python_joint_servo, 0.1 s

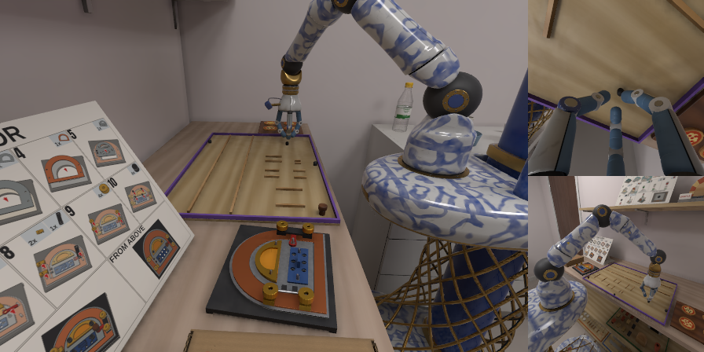R joints 19 44 -36 94 31 54 22, 416 -348 51, 0 2 -100, 1 -100 -2, 20, tips 0 -18 147, 15 9 147, -15 9 147. Torso joints 549. Base. Camera 451 669 348, 5 -90 -42, -100 -6 1
arm.servo_j([0.339, 0.760, -0.633, 1.641, 0.547, 0.937, 0.381])
arm.gripper.move(0.020)
arm.move_thumb(0.000, -0.018, 0.147)
arm.move_index(0.015, 0.009, 0.147)
arm.move_middle(-0.015, 0.009, 0.147)
torso.move(0.549)
base.move(0.000, 0.000, 0.000)

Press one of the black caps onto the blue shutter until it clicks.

arm.servo_j([0.351, 0.780, -0.622, 1.640, 0.561, 0.909, 0.372])
arm.move_index(0.016, 0.009, 0.147)
